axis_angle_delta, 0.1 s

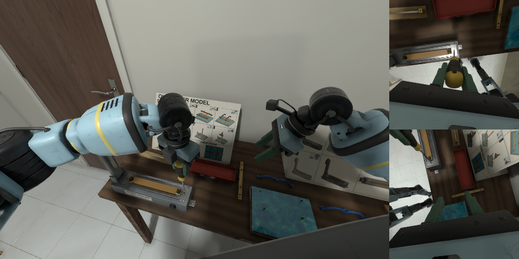R 391 -275 271, 22 41 -89, 89 -46 0, 50. L 398 -25 233, -1 -1 -100, -73 -69 1, 33. Base. Head -10 41. Camera 108 -15 642, 74 -14 -66, -18 -98 0

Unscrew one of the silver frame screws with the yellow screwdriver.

right position: 0.0 0.0 0.0
left position: 0.1 0.1 0.0; rotation: 0.00 0.00 -1.00 27.0; gripper: 0.0
base: 0.0 0.0 0.0
head: -0.1 -0.1
